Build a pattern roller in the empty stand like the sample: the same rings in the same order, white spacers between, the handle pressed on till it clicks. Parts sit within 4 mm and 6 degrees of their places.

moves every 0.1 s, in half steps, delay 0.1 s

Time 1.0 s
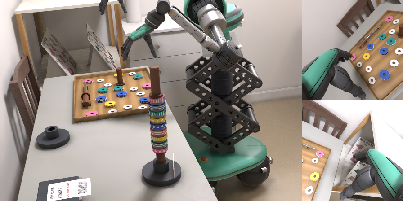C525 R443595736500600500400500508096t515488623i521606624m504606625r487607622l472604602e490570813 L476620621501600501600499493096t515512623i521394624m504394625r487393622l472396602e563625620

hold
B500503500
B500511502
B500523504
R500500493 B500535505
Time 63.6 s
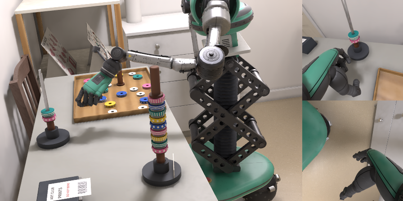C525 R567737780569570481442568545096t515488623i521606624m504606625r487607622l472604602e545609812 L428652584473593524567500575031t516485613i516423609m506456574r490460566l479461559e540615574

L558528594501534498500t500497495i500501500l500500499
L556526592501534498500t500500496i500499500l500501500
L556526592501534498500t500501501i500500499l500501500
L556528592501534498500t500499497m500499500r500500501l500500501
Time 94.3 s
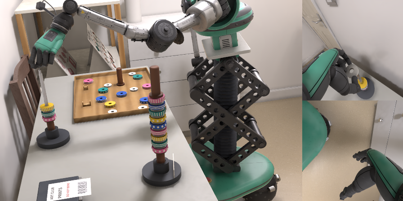C525 R567737780569570481442568545096t515488623i521606624m504606625r487607622l472604602e545609812 L393605562467593514537500593020t517477606i517429608m506456567r490459560l479460554e497592591

L498524499
L501532498
L500544500
L500558500
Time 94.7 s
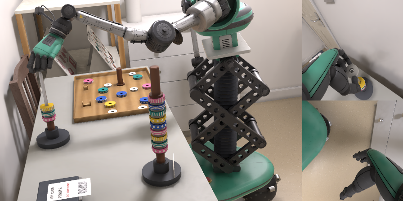C525 R567737780569570481442568545096t515488623i521606624m504606625r487607622l472604602e545609812 L391610563467593513537500593020t517477606i517429608m506456567r490459560l479460554e497594592

L500576500
L500588500
L499594502
L499592502
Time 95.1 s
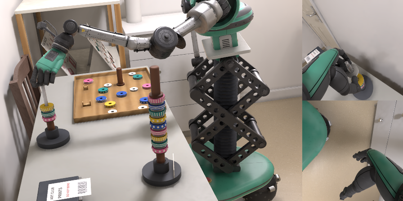C525 R567737780569570481442568545096t515488623i521606624m504606625r487607622l472604602e545609812 L391624563467593513537500593020t517477606i517429608m506456567r490459560l479460554e499600591

L500578500
L500558500
L502534501
L502514501
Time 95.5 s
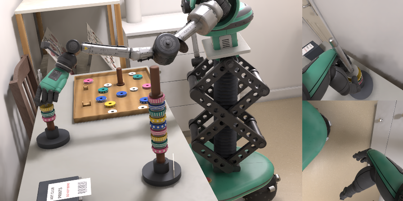C525 R567737780569570481442568545096t515488623i521606624m504606625r487607622l472604602e545609812 L391641563467593513537500593020t517477606i517429608m506456567r490459560l479460554e501606593

hold
hold
hold
Lt500499501i500502502m500500501
Lt501503508i499495510m500500502r500500501l500500501
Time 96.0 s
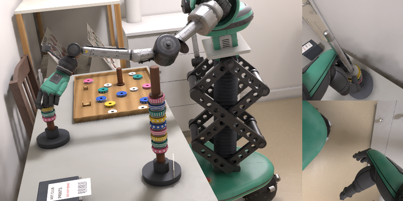C525 R567737780569570481442568545096t515488623i521606624m504606625r487607622l472604602e545609812 L392643563467593513537500593020t517477606i517429607m506456567r490459560l479460554e501607593

Lt500514516i497481517m500501504r500500502
Lt499526516i497470514m500501505r500501503l501501502
Lt497530509i499472508m500500505r500501505l501502503
Lt499522502i501486501r500501503
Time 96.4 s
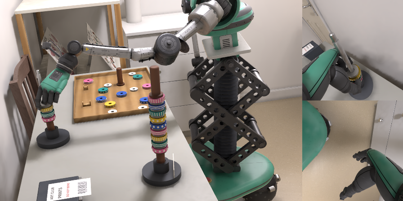C525 R567737780568570481442568545096t515488623i521606624m504606625r487607622l472604602e545609812 L392641563466593513537500593041t518490621i514412624m506457571r490459562l479460555e502606593

Lt499510499r500500502l500500502
Lt499504499i500496499r500500501
Li500497499l500500501
Ll500500501
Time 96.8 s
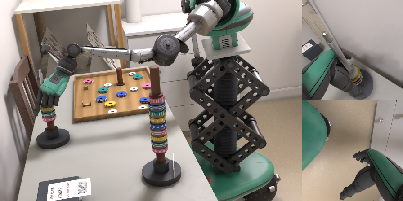C525 R567737780569570481442568545096t515488623i521606624m504606625r487607622l472604602e545609812 L392643563467593513537500593070t516511623i515397625m506456574r490460565l479461558e501607593

Lt500495501i500501500
L517498493t500489501i500508501e519502481
L541494484t500484501i500511501e542510461
L569494474t500487501i500513501e569516443
